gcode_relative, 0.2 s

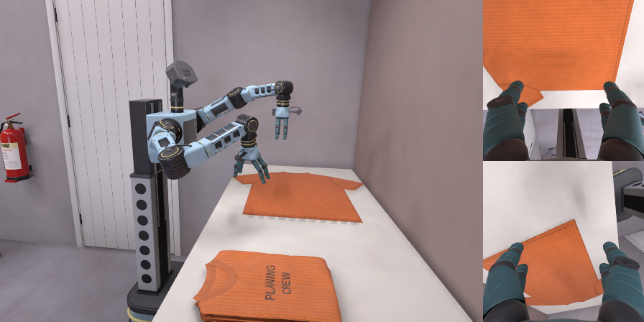R 452 -243 184, 7 22 -97, -92 39 2, 112, tips 19 -66 131, 19 66 131, -19 66 131, -19 -66 131. L 558 55 308, 0 0 -100, 0 -100 0, 112, tips 19 66 131, 19 -66 131, -19 -66 131, -19 66 131. Base. Camera 602 -1430 544, -15 96 -24, 99 16 1

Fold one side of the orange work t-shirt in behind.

T1 G91 G1 X-0.5 Y15.1 Z-24.6 A-4.9 B0.8 C8.5 S111.7
